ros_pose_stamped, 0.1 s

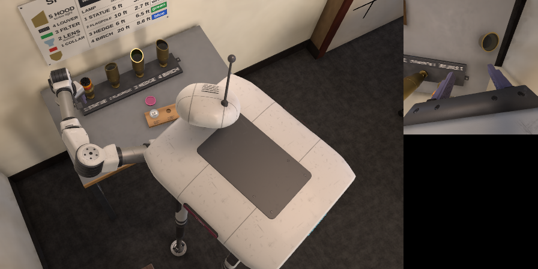R 721 167 172, -3 -1 -100, -10 100 0, 75. Base. Camera -163 439 1719, 25 -32 -91, -72 -69 5
pose: {position: {x: 0.7209, y: 0.1673, z: 0.1717}, orientation: {x: 0.048, y: -0.999, z: 0.002, w: 0.017}}
gripper: {position: 0.0755}
base: {forward: 0.0000, left: 0.0000, turn_left: 0.000}

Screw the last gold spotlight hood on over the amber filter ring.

pose: {position: {x: 0.7098, y: 0.1813, z: 0.1697}, orientation: {x: 0.267, y: -0.964, z: 0.005, w: 0.012}}
base: {forward: 0.0001, left: -0.0001, turn_left: 0.000}
